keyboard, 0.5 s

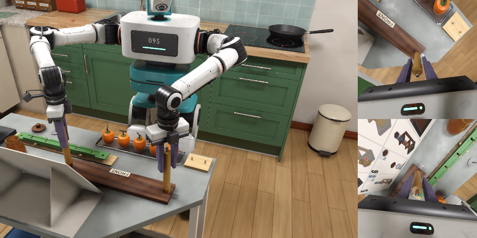R -398 666 887, 0 100 0, -20 0 98, 35. L -17 668 765, 0 100 0, 87 0 49, 35. Base. Camera 806, 2 53 85, 100 -3 0

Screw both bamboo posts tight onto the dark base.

R> e9 x18 L> f1 w1 e10 x18
